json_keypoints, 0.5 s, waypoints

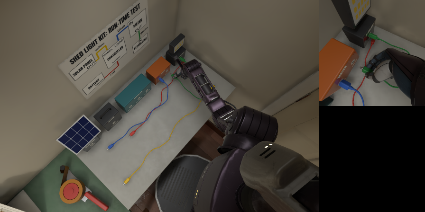R 369 -472 54, 51 33 -80, -24 -83 -50, 9, tips 13 27 104, 20 49 105, 6 49 105, -8 36 47, -18 35 43. Base. Camera 227 45 1075, 14 -30 -94, -91 -41 0
{"arm": {"points": [308.0, -511.4, 149.9, 372.7, -460.2, 61.6, 365.8, -484.0, 47.3], "thumb": [12.7, 27.5, 104.1], "index": [20.0, 48.9, 104.8], "middle": [5.8, 48.6, 105.5], "ring": [-8.4, 36.4, 46.7], "little": [-18.4, 35.2, 42.9]}, "base": [0.0, 0.0, 0.000]}

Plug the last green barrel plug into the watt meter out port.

{"arm": {"points": [313.6, -513.1, 145.7, 376.2, -466.3, 54.1, 370.8, -482.7, 44.1], "thumb": [13.7, 41.3, 99.2], "index": [19.0, 42.9, 102.8], "middle": [4.8, 41.5, 102.5], "ring": [-8.5, 36.2, 46.7], "little": [-18.1, 35.2, 42.9]}}
